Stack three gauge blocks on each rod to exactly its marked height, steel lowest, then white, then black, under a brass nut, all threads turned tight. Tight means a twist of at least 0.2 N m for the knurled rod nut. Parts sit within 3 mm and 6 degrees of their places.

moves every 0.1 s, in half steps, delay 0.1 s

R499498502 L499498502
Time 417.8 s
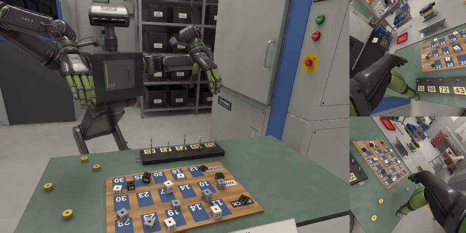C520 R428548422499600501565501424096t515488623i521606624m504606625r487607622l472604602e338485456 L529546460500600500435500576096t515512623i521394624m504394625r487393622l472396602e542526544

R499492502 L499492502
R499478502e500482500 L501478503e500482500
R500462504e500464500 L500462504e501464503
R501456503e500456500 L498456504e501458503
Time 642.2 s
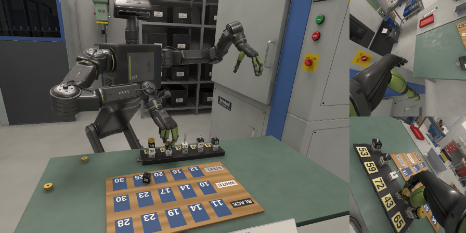C520 R496600449500600501560500420018t515530624i523563625m506563624r490543556l478542551e420554426 L589536516500600500429500571096t515512623i521394624m504394625r487393622l472396602e564523600

R500498500498542499500t501499500i500503500m500502500
R498498499499492502500t501497500i500505500m500504500r500499500e497490496
R496498498499448502500t501494499i500508500m500507500r500499502l500499501e455470482
R496498498499414502500t500494500i500506501m500507501r500499504l501497503
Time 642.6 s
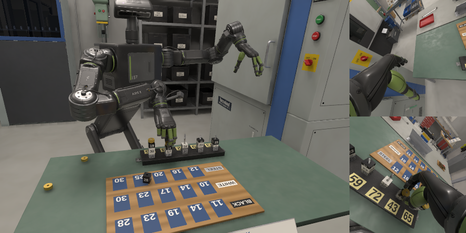C520 R497600449500600500542500409023t515527624i523566625m506565624r490542556l478542551e423555427 L589537516500600500429500571096t515512623i521394624m504394625r487393622l472396602e564523600

R496500500501394503500t500495500r500499503l501498505
R497500501502388501500t500498500i500501500r500499506e412452488
R497498501500394500500l500500502e437446492
R497496501500408500500r500500504l500500502
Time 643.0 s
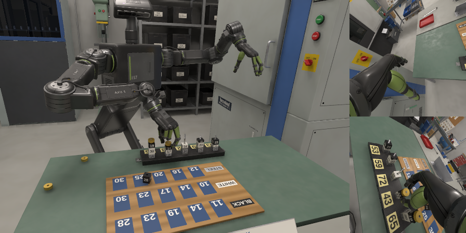C520 R496601449499600500592501460035t515521624i523571626m506572625r490540560l479539555e406546423 L589536516500600500429500571096t515512623i521394624m504394625r487393622l472396602e564523600

R498498499503420499500r500500502
R498498499503426499500r500500502l500500502
R500496500501428498500r500500502l500500502
R500496500501428498500
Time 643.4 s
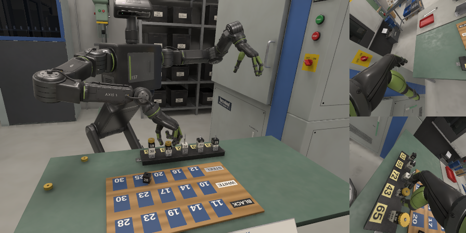C520 R496601448499600500598501521035t515522624i523571625m506572625r490540565l478539557e401539422 L589536516500600500429500571096t515512623i521394624m504394625r487393622l472396602e564523600

R500498500500424500500t500508500i500496500m500495500
R497498501500414500500t500509500l501500501e548526501
R499496502501404498500t500503500i500496500m500495500
R499496502503396499500t500502500i500496500m500495500
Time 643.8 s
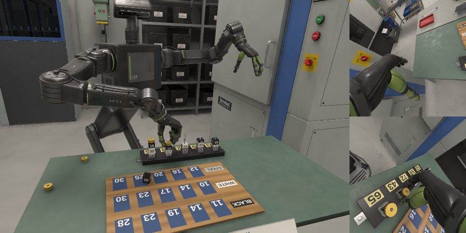C520 R496600448499600499570501571026t515527624i523569625m506569625r490540566l478539559e408541422 L589536516500600500429500571096t515512623i521394624m504394625r487393622l472396602e564523600

R499496502500396500500t500502500i500496500m500496500
R499498502500412500500t500502501i500496501m500499500e583498512
R498498499500436500500t500499500i500501500m500499499
R497498501498466499500t500506498i500498499m500496498r500500499l500500499
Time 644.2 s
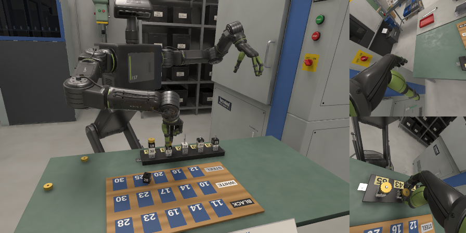C520 R497600448500600501505499600021t515528624i524565626m506565626r490540566l479539560e426543424 L589536516500600500429500571096t515512623i521394624m504394625r487393622l472396602e564523600

Rt501514495i499494497m500492497r500500497l500500497
Ri499493498m500493498
Rt501512497r500500497
R496498500500504500500r500500497l501501498
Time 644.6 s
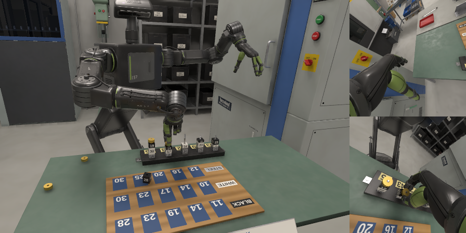C520 R497600448500600500490500600019t516530624i523564625m506563625r490540563l479539557e430543425 L589536516500600500429500571096t515512623i521394624m504394625r487393622l472396602e564523600

R496498500500522500500l501501498
R496500498500548500500t500513497r500500497l501501498
R496500498500578500500t501515496m500493498r500500497l500500498
R496500500500598500500l500500498e414494489
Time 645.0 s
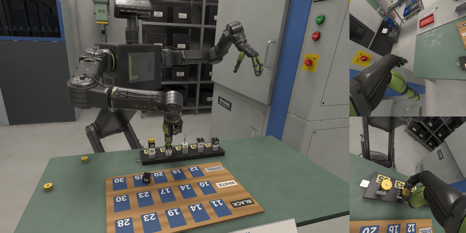C520 R496600448500600500516500599018t514530624i523563625m506563625r491540560l479540555e420544423 L589536516500600500429500571096t515512623i521394624m504394625r487393622l472396602e564523600

R496500500500600500500t503515495i499494498m499492497r499501497l500500498
R496500498500598500500t503514496l500501498
R496502498500590500500t504513496
R498500499499580497500t503512497m500493498r500501499l500501499
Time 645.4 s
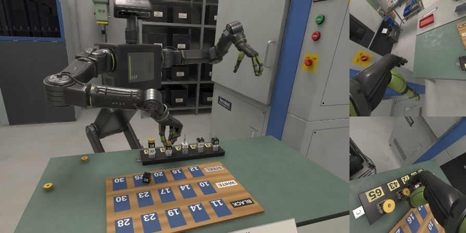C520 R496600448499600500572501569018t514531624i524564625m506564625r490541558l479541552e408542422 L589536516500600500429500571096t515512623i521394624m504394625r487393622l472396602e564523600

R497500501499576497500r500501499
R497502501500574500500m500493497l500501499
R498502499500574500500
R498500499500576500500r500502499
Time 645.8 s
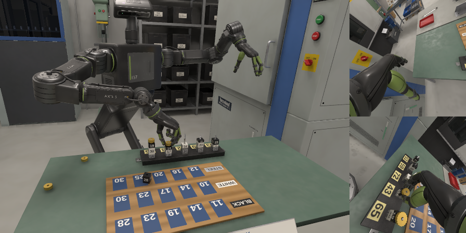C520 R496600449500600500598500519018t515531624i524564625m506563625r490542556l478542551e401540422 L589536516500600500429500571096t515512623i521394624m504394625r487393622l472396602e564523600

R498500499500584500500
R498500499501594498500
R500500500499602497500
R501500498498608499500i499494499m500494498
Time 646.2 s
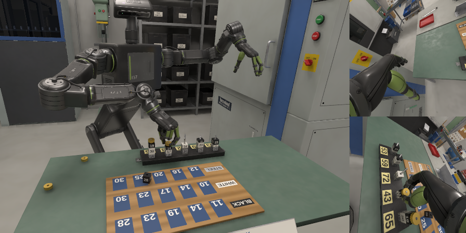C520 R496600449500600501586500450018t515530624i524564625m506563625r490543556l478542551e409549424 L589536516500600500429500571096t515512623i521394624m504394625r487393622l472396602e564523600

R501500498500600500500t501507498i499497499m500497499e596538518
R500500500500580500500t500501500i500501500m500501500
R498498499499542502500t500499500i500503500m500502500
R498498499499492502500t501497500i500505500m500504500
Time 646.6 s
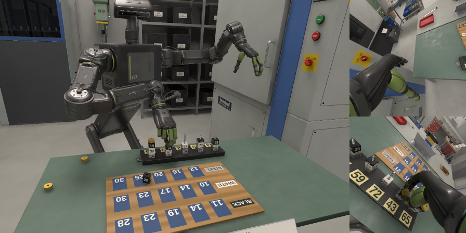C520 R497600449501600500539500408020t514528624i523564625m506564625r490543556l478542551e424556427 L589537516500600500429500571096t515512623i521394624m504394625r487393622l472396602e564523600

R496500498499448502500t501494500i500507500m500507500r500499502l500499501
R496500498499414502500t501494500m500507501r500498504l500498504
R496498500500394500500i500503501r500497505l501497504e404454482
R495498502500388500500t500498500i500501501m501502500r500498506l501498505
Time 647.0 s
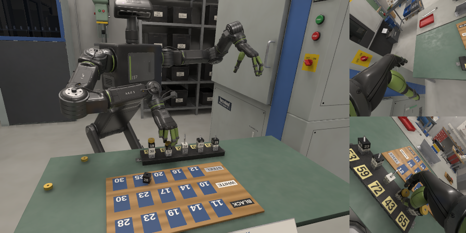C520 R497601448499600500568500426031t515523624i524570625m506570625r490542557l478541552e415552425 L589536516500600500429500571096t515512623i521394624m504394625r487393622l472396602e564523600

R497498501500394500500r500500504l500500503e438444490
R498498499502410501500r500500504l500500503
R500496500503422499500l500500503
R499496502501426498500r500500502l500500502
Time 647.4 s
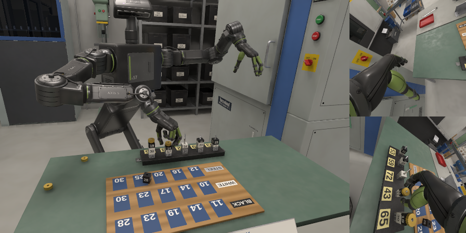C520 R496601448499600499600501493035t515521624i524571626m506571625r490541563l478540557e402541422 L589536516500600500429500571096t515512623i521394624m504394625r487393622l472396602e564523600

R498496499501426498500r500500502
R498498499500426500500l501500501
R500498500500424500500t500505500i500494500m500496500
R499498502500414500500e550528502
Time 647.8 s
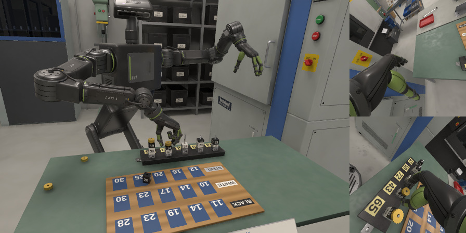C520 R496601448499600499585501552035t515521624i524571626m507571625r490540566l479539559e405539422 L589536516500600500429500571096t515512623i521394624m504394625r487393622l472396602e564523600

R498496504501404498500t500505500i500494500m500496500
R498498504500398500500t500504500i500499499m500496500
R500498500500396500500t500504500m500496500
R500496500500412500500t500504500i500501500m500496500e583500512
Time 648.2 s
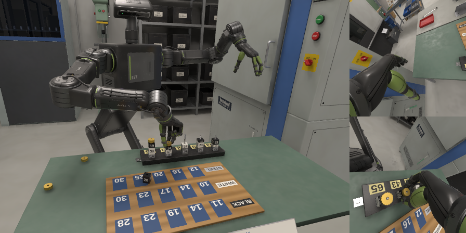C520 R496601448500600500539500592025t515527624i524566626m506567625r490540566l479539560e416543423 L589536516500600500429500571096t515512623i521394624m504394625r487393622l472396602e564523600

R497496501500440500500t500503499i500497500m500499499r500500499
R496498500500488500500t500509497i499493499m500497498r500500497l500500498
R496500500500536500500t500512496i499492498m500496498
R496500500498576499500t500510497i499495499r500500497l501500497e430496488
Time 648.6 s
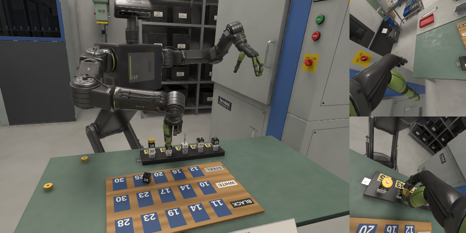C520 R497601448500600500497500600020t516529624i524564625m506565625r490540565l479539559e427544424 L590537516500600500429500571096t515512623i521394624m504394625r487393622l472396602e564523600

R496498500498598499500t502511497i499495498r500500497l501500497
R497498501500602500500t503511497i499494498m499495498
R498500499500598500500t504513496i499493498m499493497r500500497l500500498
R498500499501588498500t504515495i499492498r500500497l500500498e443480499
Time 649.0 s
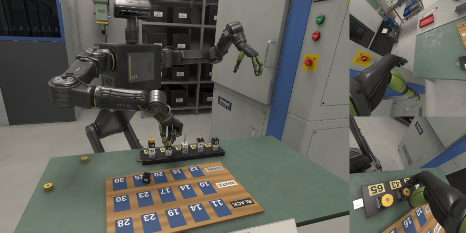C520 R496601448499600499559501581019t514531623i523564625m506565625r491540562l479539556e411543422 L589536516500600500429500571096t515512623i521394624m504394625r487393622l472396602e564523600

R498498499501578498500t503516495i499491498m500493498l500500498
R498498499500572500500t502512497i499492498m500495499r499501497l500501498
R498500499500572500500t501509498i499493498m500496499l500501498e487492500
R497500501498572499500
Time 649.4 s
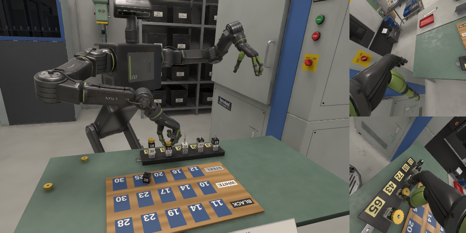C520 R496601448499600500594501534018t515531623i524564625m506564624r491540559l479540553e402539422 L589536516500600500429500571096t515512623i521394624m504394625r487393622l472396602e564523600

R498500499498574499500r500501499l500501499
R500500500501580498500t503511497i498493498m500495498l500501499
R501498498501592498500t503512496r500501499
R501498498501600498500t503513496i498493498m500495498r500501499l500501499
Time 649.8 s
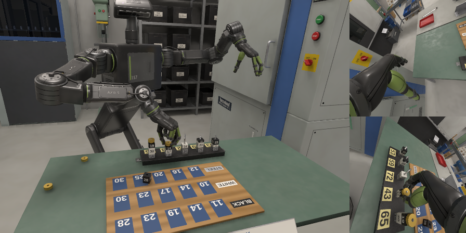C520 R496601449499600500596501470018t515531624i524564625m506564624r490541557l478541552e405545423 L589536516500600500429500571096t515512623i521394624m504394625r487393622l472396602e564523600

R501498498499606497500t502515496i498491498m500493498e588540512
R501498498498604499500t501510498i499494499m500496499
R500498500500584500500t500503500i500499500m500499500
R498498499500552500500t500499500i500503500m500503500r500499501l500499501
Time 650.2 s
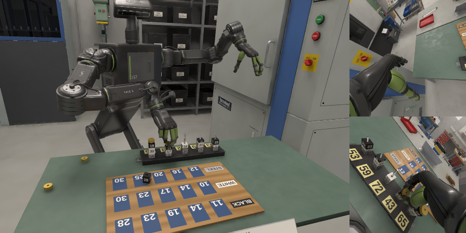C520 R496601449500600500556500417018t515529624i523563625m506563624r490542556l478542551e419551425 L589536516500600500429500571096t515512623i521394624m504394625r487393622l472396602e564523600

R498498499499502502500t501498500i500505500m500505500
R498500499499456502500t501495500i500507500m500507500e463474484
R496500498499418502500t501494499i500506500r500499504l500500501
R496500500499396502500t500494500r500499504l501498505
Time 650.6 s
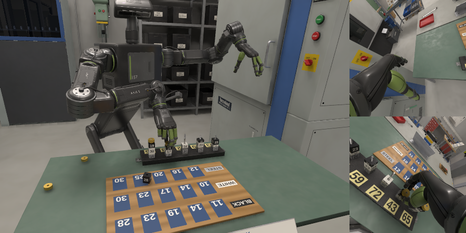C520 R497601449500600500550500414026t515526624i524567625m506567624r490541557l478541552e421552425 L589537516500600500429500571096t515512623i521394624m504394625r487393622l472396602e564523600

R496498500500388500500t500497500i500502500m500502501r500499507
R497498501502392501500l501499502e431446491
R497496501502408501500t500501500r500501503l500500502
R500496500501422498500r500500502
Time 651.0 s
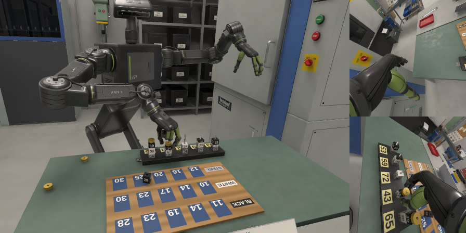C520 R496601448498600499598501483035t515521624i524571625m506572625r490540564l479539556e403540422 L589536516500600500429500571096t515512623i521394624m504394625r487393622l472396602e564523600

R500498500501426498500
R498496499503428499500l500500502
R498496499501430498500r500500501
R499498502500430500500t500504500i500496500m500495500l501500502
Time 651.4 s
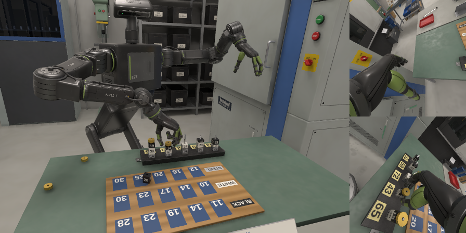C520 R496601448499600500595501530035t515522624i524571625m506572626r490540565l478539558e402537422 L589536516500600500429500571096t515512623i521394624m504394625r487393622l472396602e564523600

R499498502500420500500e539528501
R499496502501408498500t500504500i500495500m500494500e553546506
R497498501501400498500t500504500i500495500m500495500
R497498501500394500500i500495500
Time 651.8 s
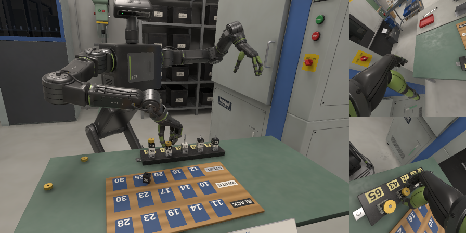C520 R496601448500600500562500578027t515525624i524568625m506567626r490540566l479539560e410542422 L589536516500600500429500571096t515512623i521394624m504394625r487393622l472396602e564523600

R499498502499404502500t500504500i500499500m500499499
R497498501500426500500t499500500i500499500m500498499
R496498500500454500500t500505498i499497499m500496498r500500499l500500499
Rt501512496i499493498m500493497r500500497l500500497
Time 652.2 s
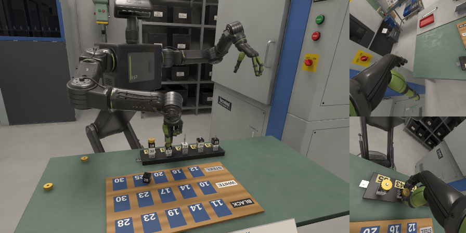C520 R496601448500600501494499600022t515528624i524565626m506565625r490540566l479539560e429545425 L589537516500600500429500571096t515512623i521394624m504394625r487393622l472396602e564523600

Rt501518494i499491497m500491496
Rt501514496i499493498m500492497r500500497
Rt501513497r500500497l501501498
R498496499500512500500t501515496i499493498m500491497l501501498
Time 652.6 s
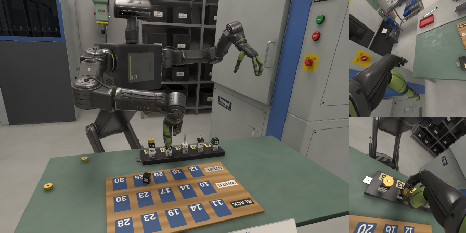C520 R496601448500600500490500600018t515530623i524563625m506563625r490540563l479539557e429545425 L589536516500600500429500571096t515512623i521394624m504394625r487393622l472396602e564523600

R498496499500532500500t501513496i499494498m500492497r500500497l501501498e475492492
R496496498498556499500t500510497m500494498r500500497l500500498
R496496498498578499500i499495499l500500498
R498496499501592498500t501511497m500493497r500501497l500500498
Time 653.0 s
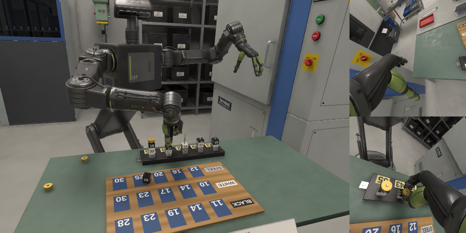C520 R496601448499600499521501598018t514530624i524563625m506564625r491540560l479540554e419544423 L589536516500600500429500571096t515512623i521394624m504394625r487393622l472396602e564523600

R498496499501596498500t502512497i499494498m500492497l500500498
R498496499501592498500t503513497i499493498m500491497r499501498l500501498e430482497
R498498499501586498500t503512497r499501499
R498498499498580499500i499494498l500501499
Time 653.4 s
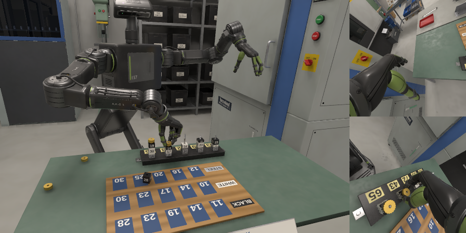C520 R496601448499600500573500568018t514530624i524563625m506564625r491541557l479541552e407542422 L589536516500600500429500571096t515512623i521394624m504394625r487393622l472396602e564523600

R498498499498576499500t502511497m499493497r500502499e471506504
R498498499501574498500t501510497i499495498e477540511
R498498499501578498500t500505498i499497499m500495498e487570518
R498498499500590500500m500496499e506576521
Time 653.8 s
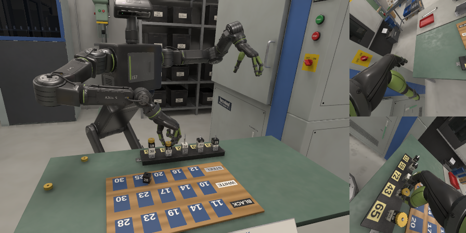C520 R496601449500600500598500518018t516530624i524563625m506563625r490542556l478542551e400544423 L589537516500600500429500571096t515512623i521394624m504394625r487393622l472396602e564523600

R498498499498596499500t501507498i499496499
R498498499499598497500t501509498i499495499m500494498
R498496499499586497500t501505499i499497499m500497499
R500496500500566500500t501500500i500501500m500501500
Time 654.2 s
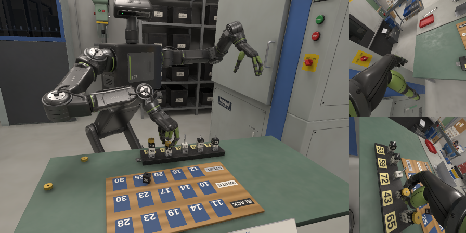C520 R496601449500600500587500451019t515530624i524564625m506563625r490543556l478542551e405558427 L589536516500600500429500571096t515512623i521394624m504394625r487393622l472396602e564523600

R500498500500542500500t501498500i500503500m500503500
R498498499500518500500t501496500i500505500m500505500
R498498499499494502500t501495500i500506500m500508500r500499502l500499501
R498498499499472502500t500494500r500497503l501497503
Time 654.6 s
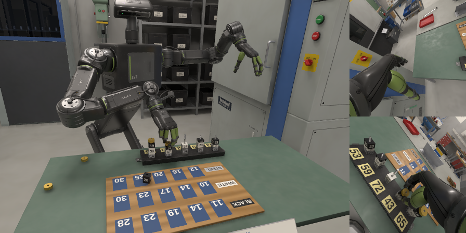C520 R496600449500600500567500425026t515526624i524567625m506566625r490543556l478542551e413563429 L589536516500600500429500571096t515512623i521394624m504394625r487393622l472396602e564523600

R497500501500448500500t500497500i500503500r500498506l500498505
R496500500500424500500r500499504
R496500500500412500500r500500503e443452485
R496498500500408500500r500500502l500501503
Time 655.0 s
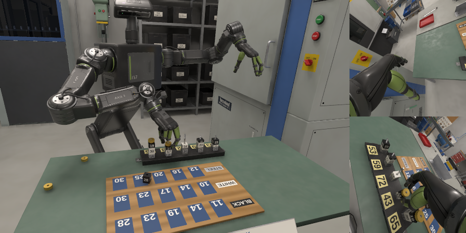C520 R496601449499600500589501454034t515522624i524571625m506572625r490540561l478539555e405558427 L589536516500600500429500571096t515512623i521394624m504394625r487393622l472396602e564523600

R497498501500410500500r500500502
R498498499502414501500r500500502l501500502e493462488
R498496499503422499500r500500502
R500494500502438496500r500500502l500500501
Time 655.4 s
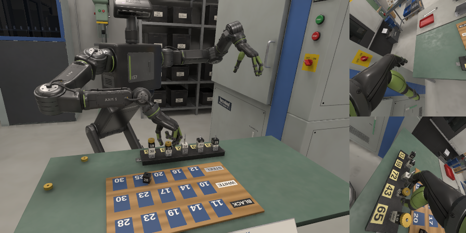C520 R496601448499600499598502518034t515522624i524571625m506572625r490540563l478540558e400549425 L589536516500600500429500571096t515512623i521394624m504394625r487393622l472396602e564523600

R499496502501454498500r500500502l500500501
R497498501500476500500
hold
R500498500
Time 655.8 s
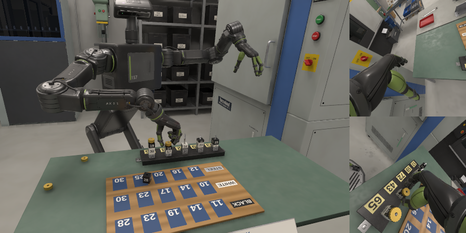C520 R496601448500600500586500551034t515522624i524571625m506572625r490540566l478540559e403548424 L589536516500600500429500571096t515512623i521394624m504394625r487393622l472396602e564523600

Rl500499500
R499498502500498500500
R499496502500492500500
R499494502500488500500t500507500i500493500m500492500
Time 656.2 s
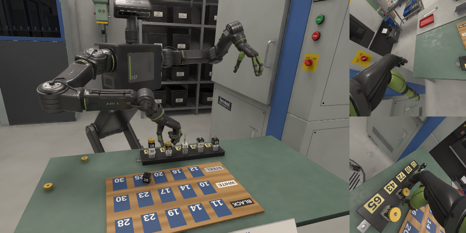C520 R496601448500600500586500551034t515522624i524571625m506572625r490540566l478539559e403548424 L589536516500600500429500571096t515512623i521394624m504394625r487393622l472396602e564523600

R499496502500488500500t500511500i500489500m500488500
R498498499i500489500m500488500
R498500499500498500500t500506501i500496501m500495500
Rt501507498i499497499m500496498
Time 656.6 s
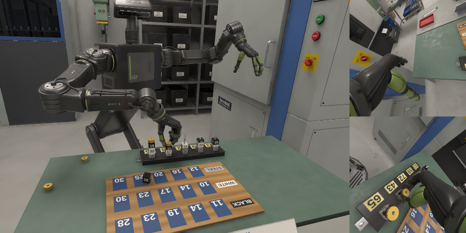C520 R497600448500600500582500557020t515528624i524563625m506563626r490540566l478539559e404548424 L589536516500600500429500571096t515512623i521394624m504394625r487393622l472396602e564523600

Rt502521492i498491496m500490494r500500497l501501498
R497502501500504500500t504532486i497485494m499485492
R497502501500518500500t503532486i497484494m499485492l501501497
R496500500498532499500t503532486i497484494m499485493r500500497
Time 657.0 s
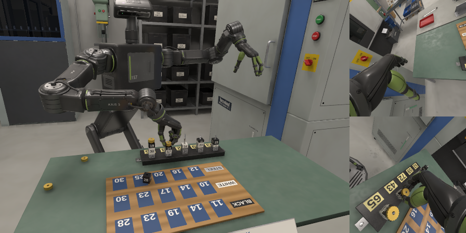C520 R496601448499600500585500553017t516531624i524563625m505562624r490540563l479540557e403548424 L589536516500600500429500571096t515512623i521394624m504394625r487393622l472396602e564523600

R496500500498538499500l500500498
R498500499500540500500i497483493r500500497l500500498
R498500499501540498500
R496500498501534498500t506531486i497484494r500500497l500501498
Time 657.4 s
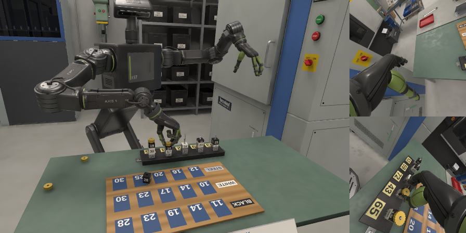C520 R496601449500600500596500526016t513531623i524562625m505562625r491540560l479540555e400548424 L589536516500600500429500571096t515512623i521394624m504394625r487393622l472396602e564523600

R496498498500520500500
hold
Rt506530487r499501498l500501498
hold
R498500499500504500500
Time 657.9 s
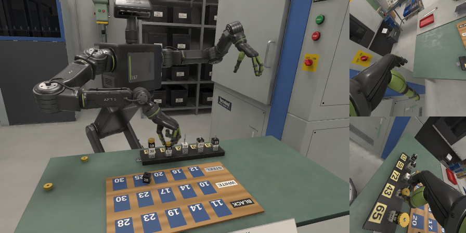C520 R496601449500600500598500518016t513532623i524563625m505562625r490541557l478541552e399549424 L589536516500600500429500571096t515512623i521394624m504394625r487393622l472396602e564523600

R498500499500520500500t506529487r500501499
R498500499500534500500e502502501
R498500499500538500500
R498498499500534500500r500502499l500500499
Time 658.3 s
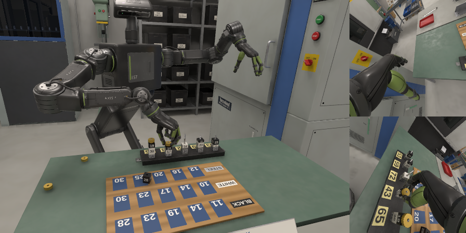C520 R496601449500600500600500501016t513531623i524563625m505562625r490541556l478542552e399549425 L589536516500600500429500571096t515512623i521394624m504394625r487393622l472396602e564523600

R498498499500520500500
hold
hold
R498500499500518500500
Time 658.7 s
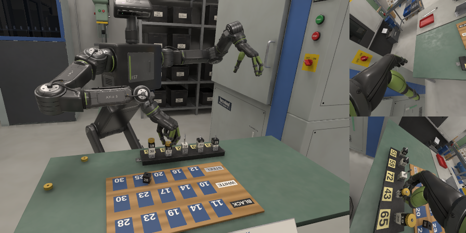C520 R496601449500600500599500489016t513531623i524562625m505562625r490543556l478542551e400550425 L589536516500600500429500571096t515512623i521394624m504394625r487393622l472396602e564523600

R498500499500534500500
R498500499500540500500t508530487
R498498499500538500500
R498498499498524499500
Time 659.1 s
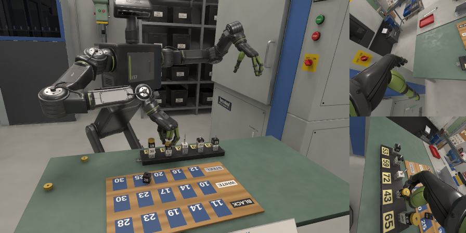C520 R496601449500600500593500463016t513531623i524562625m505562625r490543556l478542551e403554426 L589536516500600500429500571096t515512623i521394624m504394625r487393622l472396602e564523600

hold
hold
R498500499500516500500
R500500500502532501500
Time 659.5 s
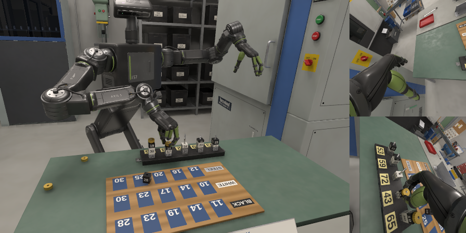C520 R496601449501600500591499458016t513531623i525562625m505562625r490543556l478542551e404555426 L589536516500600500429500571096t515512623i521394624m504394625r487393622l472396602e564523600

R500498500502540501500
R500498500500538500500
R497500501500524500500t510530487
R497498501
